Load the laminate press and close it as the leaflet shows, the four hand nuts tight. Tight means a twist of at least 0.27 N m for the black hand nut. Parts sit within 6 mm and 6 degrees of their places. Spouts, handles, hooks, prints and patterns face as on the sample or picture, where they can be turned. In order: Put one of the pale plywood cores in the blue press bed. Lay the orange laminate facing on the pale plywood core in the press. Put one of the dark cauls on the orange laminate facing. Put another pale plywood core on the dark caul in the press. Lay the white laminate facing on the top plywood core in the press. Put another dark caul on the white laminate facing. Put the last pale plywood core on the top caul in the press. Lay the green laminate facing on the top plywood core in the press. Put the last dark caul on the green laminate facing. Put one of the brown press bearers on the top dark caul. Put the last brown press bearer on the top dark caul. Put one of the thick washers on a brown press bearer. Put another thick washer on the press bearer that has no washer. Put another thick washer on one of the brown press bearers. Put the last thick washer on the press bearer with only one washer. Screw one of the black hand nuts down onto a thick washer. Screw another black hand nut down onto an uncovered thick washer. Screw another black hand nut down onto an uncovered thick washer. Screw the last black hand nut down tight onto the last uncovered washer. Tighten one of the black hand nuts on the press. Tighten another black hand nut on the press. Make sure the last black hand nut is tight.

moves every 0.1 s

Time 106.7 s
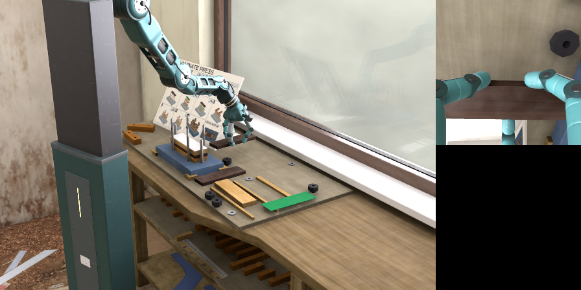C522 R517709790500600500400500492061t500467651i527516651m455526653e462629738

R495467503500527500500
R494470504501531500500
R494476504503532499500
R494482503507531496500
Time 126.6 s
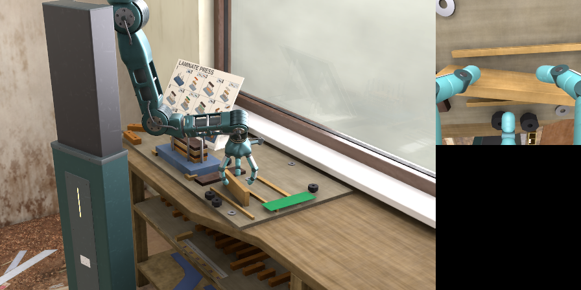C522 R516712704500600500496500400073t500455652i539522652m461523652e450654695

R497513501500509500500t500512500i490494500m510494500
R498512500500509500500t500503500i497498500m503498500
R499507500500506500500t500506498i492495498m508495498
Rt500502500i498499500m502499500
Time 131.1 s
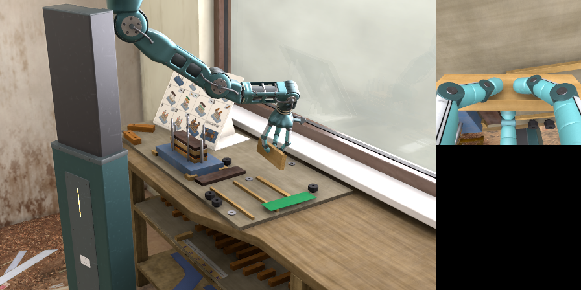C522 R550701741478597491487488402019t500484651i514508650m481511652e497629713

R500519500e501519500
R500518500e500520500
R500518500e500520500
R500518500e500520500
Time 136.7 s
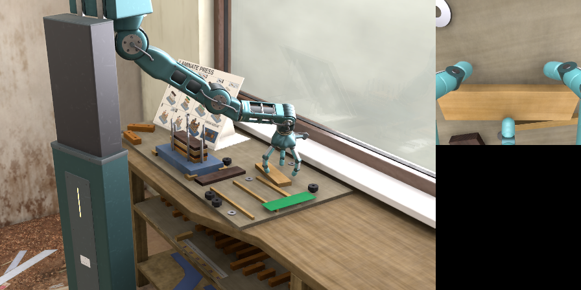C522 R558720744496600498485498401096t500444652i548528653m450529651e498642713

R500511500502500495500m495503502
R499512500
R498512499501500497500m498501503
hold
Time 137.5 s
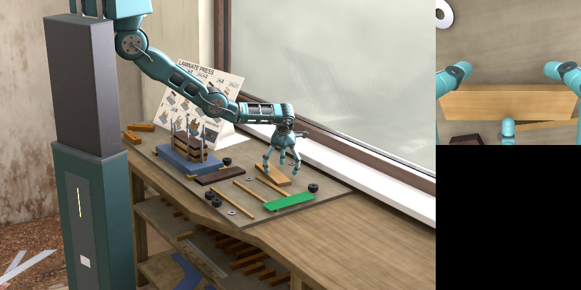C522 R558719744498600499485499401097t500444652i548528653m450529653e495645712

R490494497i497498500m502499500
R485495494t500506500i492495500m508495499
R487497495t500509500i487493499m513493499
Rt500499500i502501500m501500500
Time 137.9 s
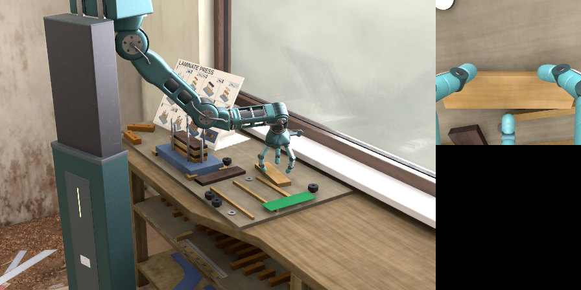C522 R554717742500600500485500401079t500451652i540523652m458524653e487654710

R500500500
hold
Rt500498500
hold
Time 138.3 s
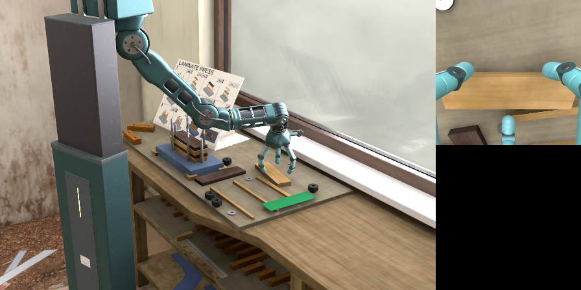C522 R554718742500600500485500401092t500445652i547527653m453527653e487654710

hold
hold
R500503500
R500508500
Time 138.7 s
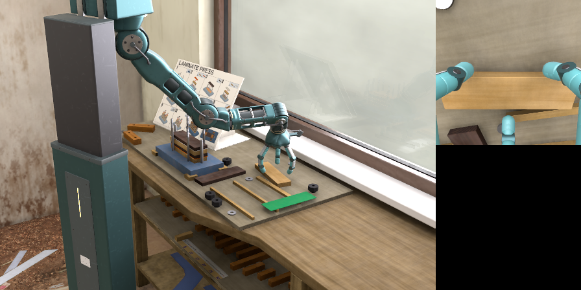C522 R554718742500600500485500401092t500445652i547527653m453527653e487654710

R499512500
R500512500
R500509500
R500504500
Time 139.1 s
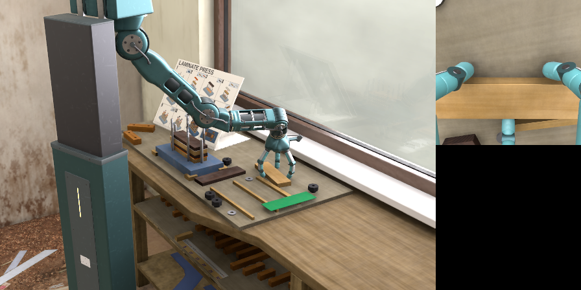C522 R553723742500600500485500401092t500445652i547527653m453527653e488653710

hold
Rt500503500i498499500m502499500
R500500500500501500500t500509500i493496500m507496500
Rt500512500i490494500m510494500
Rt500512500i490494500m510494500
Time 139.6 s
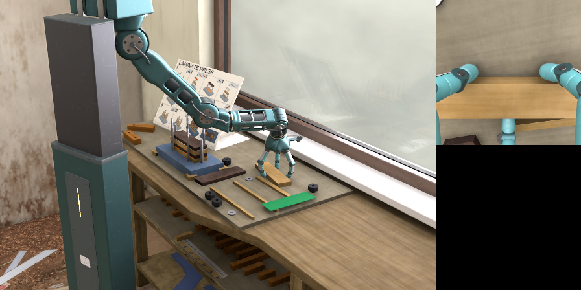C522 R553723742500600500484500401080t500453653i542524653m458524653e488654710

Rt500512500i490494500m498501500
Rt500498500i489494500m496502499
Ri489494500
Ri489493499
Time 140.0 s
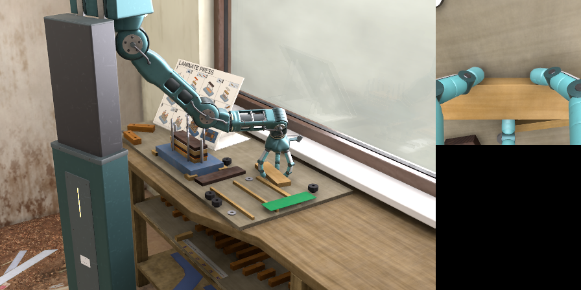C522 R554723742500600500484500401072t500456653i532519653m455526653e488654710

Rt500505500i498499499m503498500
Rt500511498i494497497m510494499
Rt500515497i490494495m516491498
Rt500512497i488493495m516491497
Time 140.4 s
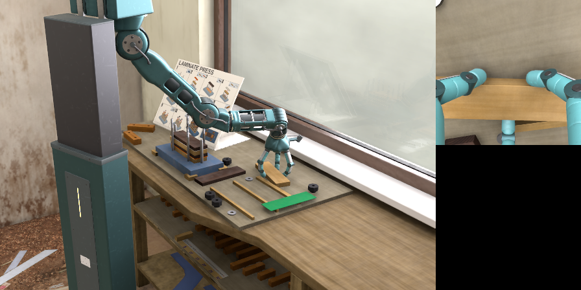C522 R554723742500600500484500401065t500463652i528516652m455526652e488654710

hold
Rt500506499m516491498
hold
hold
R500495500
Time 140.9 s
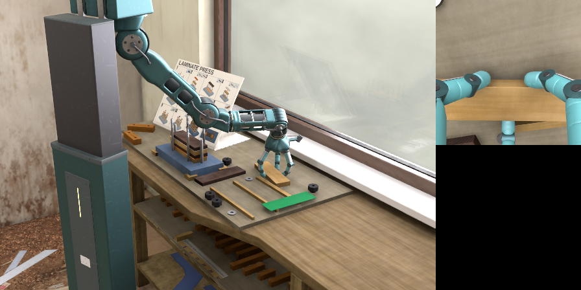C522 R553723742500600500484500401061t500467651i527515651m455526652e488654710

R500490500
R500485500
R499480500
R500469500
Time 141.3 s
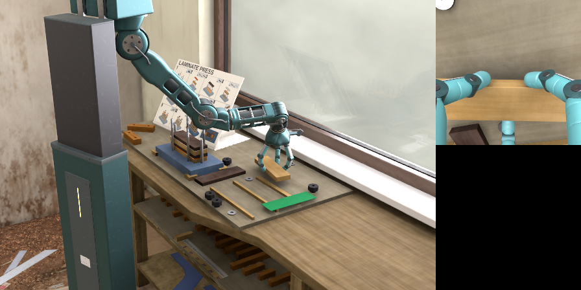C522 R553715742500600500484500401061t500467651i527515651m455526652e487654710

R500459500
R500454500
R500455500
R500462500
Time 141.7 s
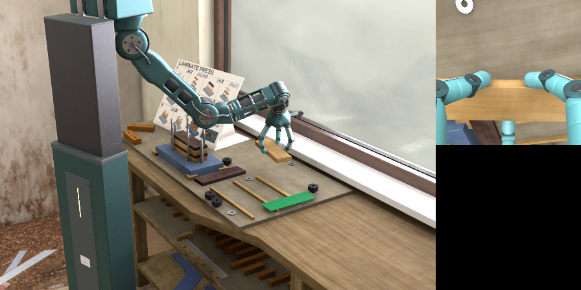C522 R554697742500600500484500401061t500467651i527515651m455526653e487654710

R500470500
R500479500
R500486500
hold
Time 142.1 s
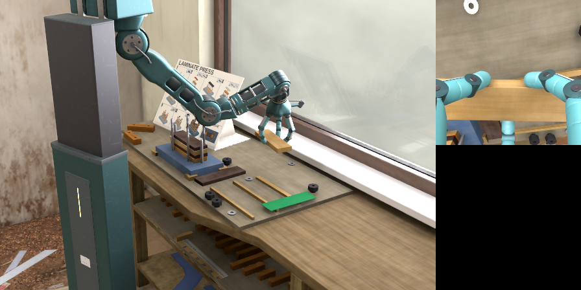C522 R554689742500600500484500401061t500467651i527515651m455526653e489652711

R500498500
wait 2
B500500501
B500500508
B500500522
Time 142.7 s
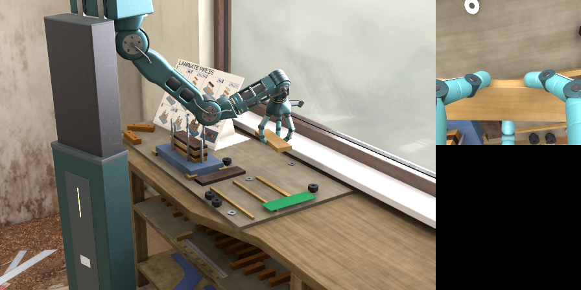C522 R553689743500600500485500401061t500467651i527515651m455526653e489652711

R499500501 B500500539
R499500502500499500500 B500500554
B500500564
R499499501 B500500570
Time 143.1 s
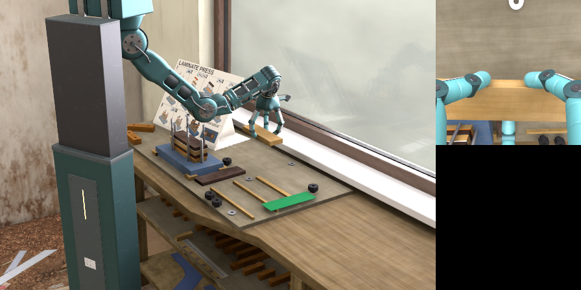C522 R543689762500600500500500400061t500467651i527515651m455526653e484651721

R499499501 B500500571
B500500570
B500500565
B500500555
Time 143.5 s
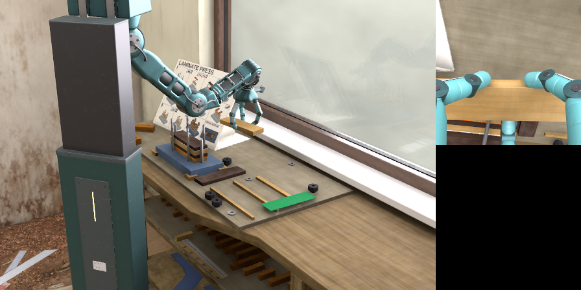C522 R523689786500600500521500402061t500467651i527515651m455526653e475651734

B500500542
R501499499 B500500527
R501499498 B500500512
R502500498
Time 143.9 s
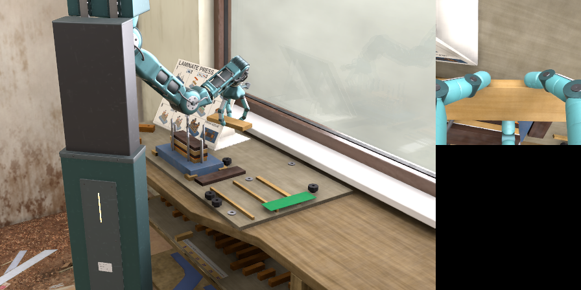C522 R514689795500600500529500404061t500467651i527515651m455526653e470651738

hold
hold
hold
hold
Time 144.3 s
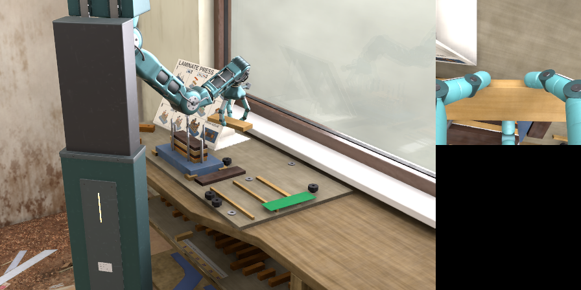C522 R514689794500600500529500404061t500467651i527515651m455526653e470651738

R498490499500501500500
R494479497500502500500
R484471493500506500500
R472470489500509500500
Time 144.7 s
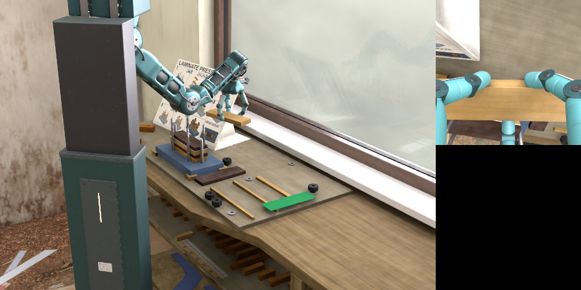C522 R511682793500600500525500403061t500467651i527515651m455526653e469652738

R463474486500511500500
R458480484500511500500
R456489482500510500500
R455495481501508500500
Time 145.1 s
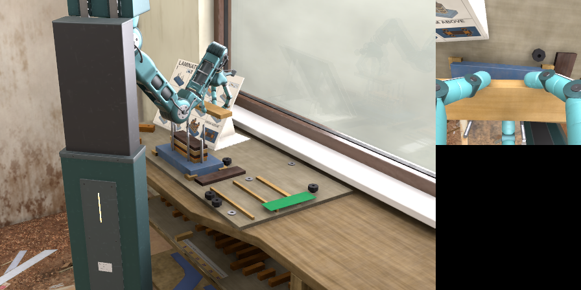C522 R495673786501600501510501400061t500467651i527515651m455526653e460660735

R455501481501505500500
R456506482501502500500
R464510486
R475511490
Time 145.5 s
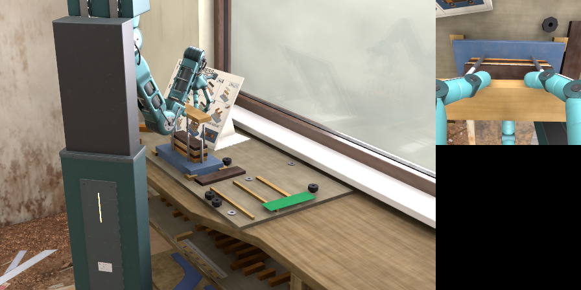C522 R477675779502600503505503400061t500467651i527515651m455526653e448668728

R488508495498500502500
R497504499497500502500
hold
R500500500499499501500
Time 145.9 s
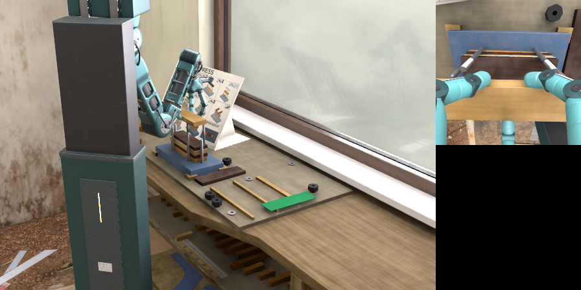C522 R474677778500600500505500400061t500467651i527515651m455526653e446669727

hold
R500499500
hold
R501502500500501500500
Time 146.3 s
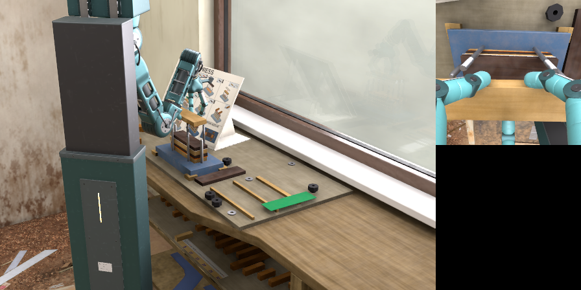C522 R474677778500600500506500400061t500467651i527515651m455526653e446668727

R501505499500502500500
R501507498
R500507499
R500509500
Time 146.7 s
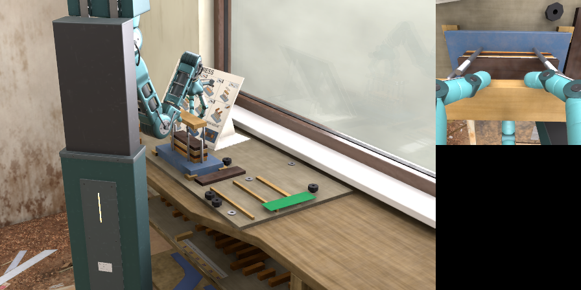C522 R474680778500600500504500400061t500467651i527515651m455526653e445669725

R500512500
R500519500
R500526500
R500530500
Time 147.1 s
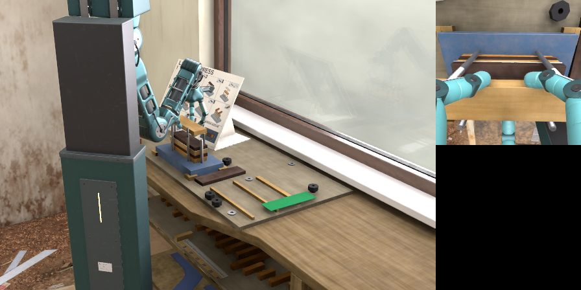C522 R474688778500600500504500400061t500467651i527515651m455526653e441671721

R500529500
R500522500
R499513499
R500505500
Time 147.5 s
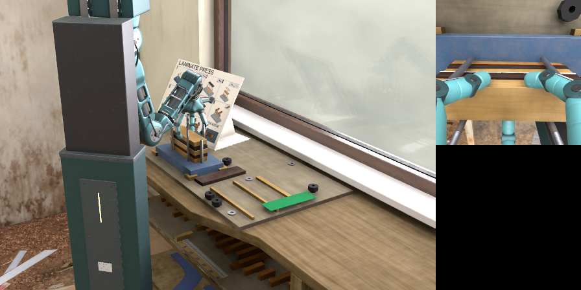C522 R474697778500600500504500400061t500467651i527515651m455526653e438673717

R500501500
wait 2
R500500500t500502499i494496498m515491498
Rt500493501i504502501m508495499
Rt500483502i516509502m501499500
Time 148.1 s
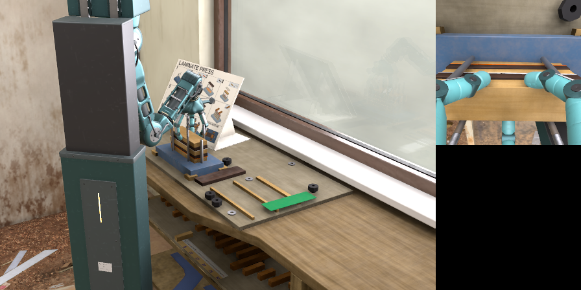C522 R474698778500600500504500400062t500466651i527516651m455526652e437673717

Rt500480501i519511501m499501500
Rt500482500i519511500m498501500
Rt500492500i510506500
Rt500498500i504502500
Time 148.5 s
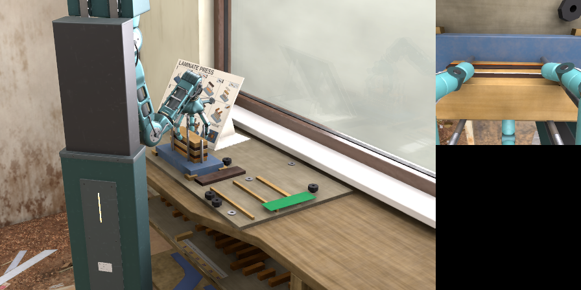C522 R474698778500600500504500400092t500445652i547527652m454527652e437673717

hold
Ri499499500
Rt500501500
hold
R500499500
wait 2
R500498500
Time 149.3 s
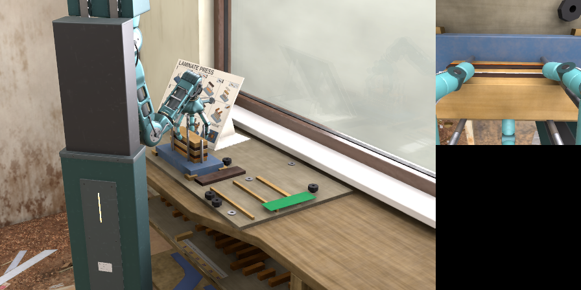C522 R474698778500600500504500400091t500446652i547527653m453527652e437673717

R500494500
R500484500
R500472500
R500464500
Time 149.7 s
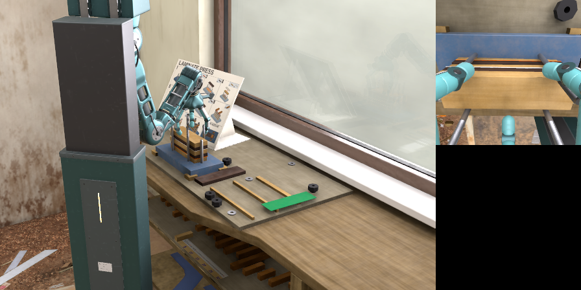C522 R474691778500600500504500400091t500446652i547527653m453527652e440672720

R500461500
R510467495499504500500m501500500
R527478486499510500500t500504500i495497500m505497500
R540489477500515500500t500502500i498499500m502499500
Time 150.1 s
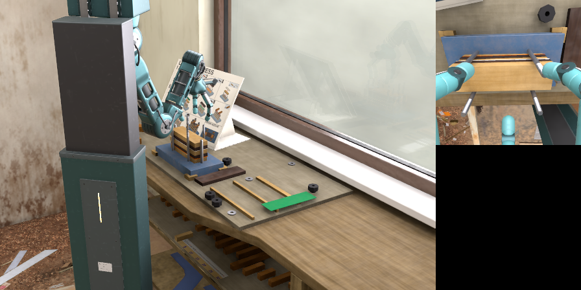C522 R479678775500600500498500400090t500447652i546527653m454526652e448669726

R545495473500518500500t500502500i497498500m503498500
R545499471500518500500t500507499i492495499m508495499
R544501471499518500500t500502500i498499500m502499500
R543503470499518500500t500507499i492496499m507496499
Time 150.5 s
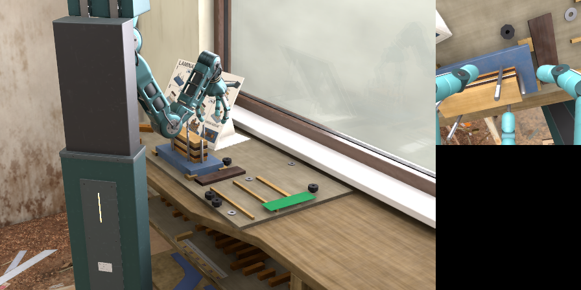C522 R498677763499600500472500404076t500452652i540523652m461523652e455667722

R542504469499518500500t500498500i503502500m496502500
R541505467500518499500
R540506466500518499500
R538507464499518499500
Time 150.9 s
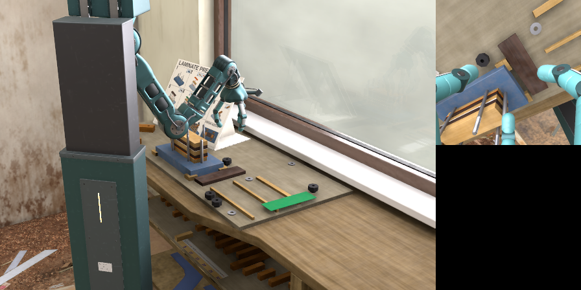C522 R516679749499600500447500415081t500451652i542524652m458524652e462665716

R537507463499519500500
R536508462499519500500
R535509462500518499500
R533510460500518499500
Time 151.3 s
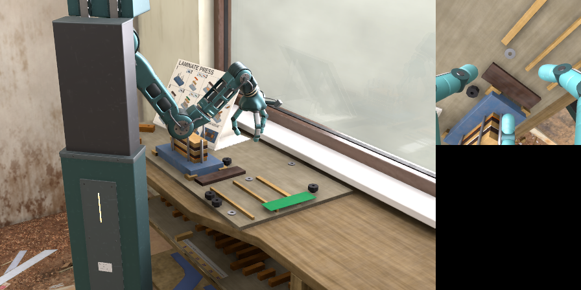C522 R531682733499600500426499433082t500451652i543525652m457525652e467663710

R531511459499518499500
R530512458499518499500
R528513458499517499500
R527514458499517500500
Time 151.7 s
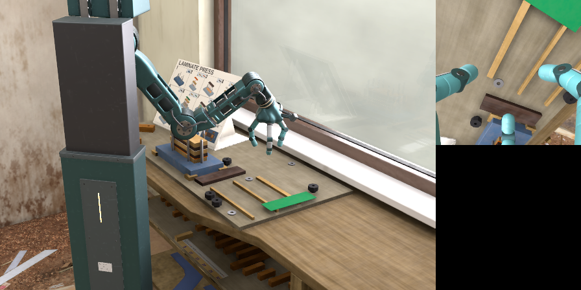C522 R544687715499600499411498454082t500451652i543525652m457525652e471661704

R526515458499517500500
R524518457499517499500
R522520457500517499500
R520524458500516499500
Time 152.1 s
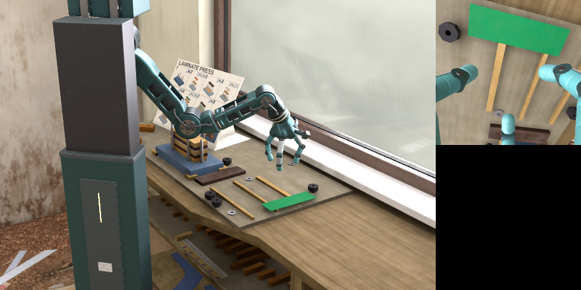C522 R554695697498600499402498478082t500451652i543525652m457525652e476658697

R518528460499515499500
R514530467499512499500
R510529477499508499500
R506525487499505499500
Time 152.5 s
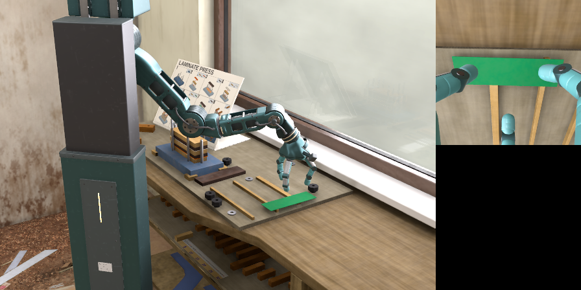C522 R561707683498600499400498496082t500451652i543525652m457525652e479655692

R502517495
R500509499
R499504500
R500501500
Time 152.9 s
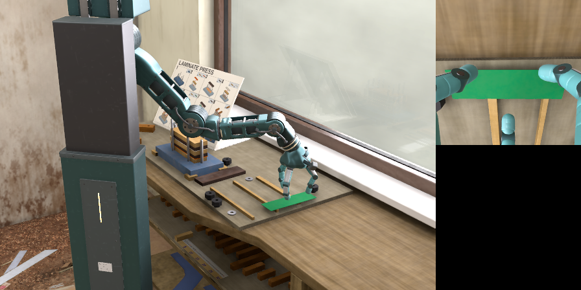C522 R561712681499600499400499498082t500451652i543525652m457525652e479655692

R500500500500500500500
hold
R501507501
R501519503
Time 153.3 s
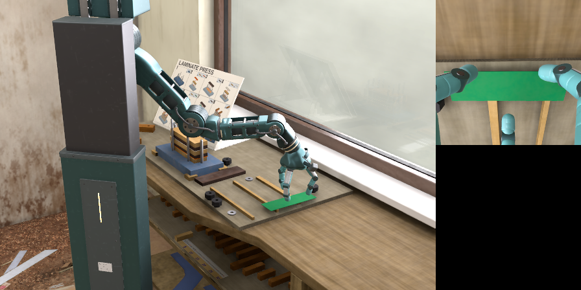C522 R561714681498600499400498498082t500451652i543525652m457525652e479655692

R500524503500500501500
R499518502
R500510500
hold
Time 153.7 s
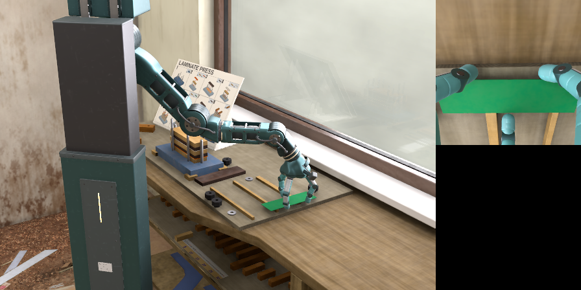C522 R561721682498600499400498498082t500451652i543525652m457525652e480654692

hold
hold
Rt500505500i495497500m505497500
Rt500511500i490494500m510494500
Rt500512500i490494500m510494500
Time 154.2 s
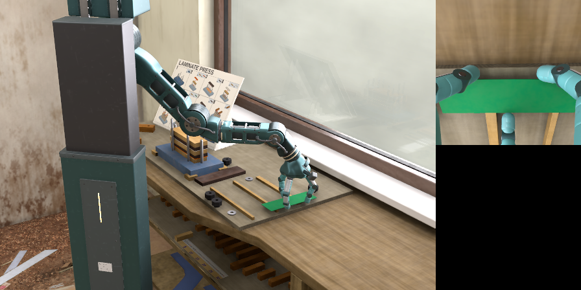C522 R561721682498600499400498498074t500455652i539523652m461523652e480654692

Rt500511500i490494500m510494500
Rt500511500i490494500m510494500
Rt500511500i490494500m500500501
Rt500512500i489494500
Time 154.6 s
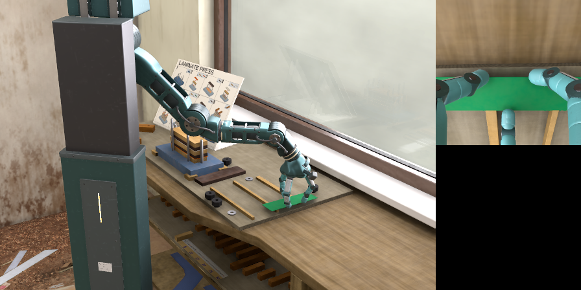C522 R561721682498600499400498498058t500466653i532518653m464521653e480653692

Rt500503500i496498499m504498499
Rt500501499i496498498m509495498
Rt500501498i495497497m512493497
hold
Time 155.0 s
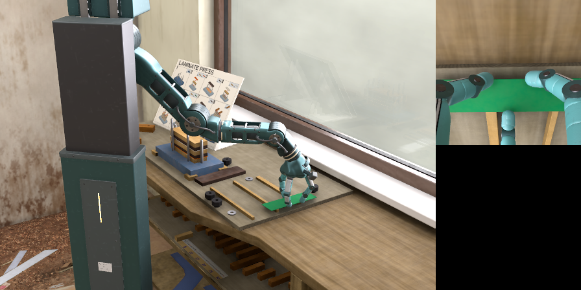C522 R561721682498600499400498498054t500470652i528516653m462522653e481653692

hold
hold
R499499500
R499496500
R500493500
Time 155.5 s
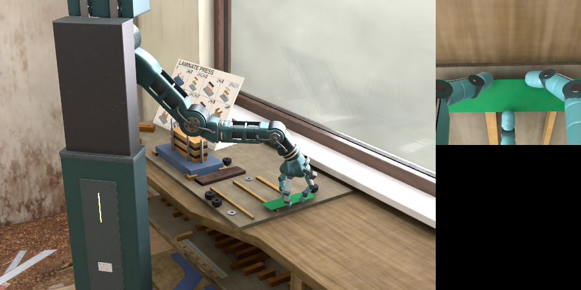C522 R561720682498600499400498498054t500470652i528516652m462522653e480654692

R500490500
R500487501
R500482502
R497470509500497500500
